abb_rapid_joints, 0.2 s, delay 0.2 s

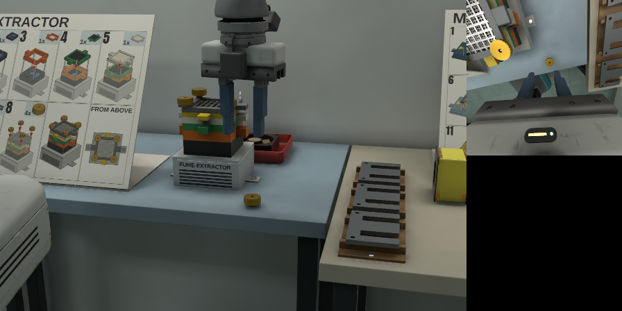R joints 56 21 121 0 38 -36, 304 -362 919, 0 0 -100, -35 -94 0, 36. Torso joints 483. Base. Camera -553 -398 1141, 95 6 -30, 6 -100 -1
MoveAbsJ [56.1,21.4,121.1,0.2,37.5,-35.8], vmax, fine, tool0;
g_MoveTo 36.3;
Set_torso [483.4];
Set_base [0.0,0.0,0.0];

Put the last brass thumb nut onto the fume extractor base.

MoveAbsJ [58.1,29.8,121.8,-0.4,28.4,-45.9], vmax, fine, tool0;
Set_base [0.2,0.0,0.0];
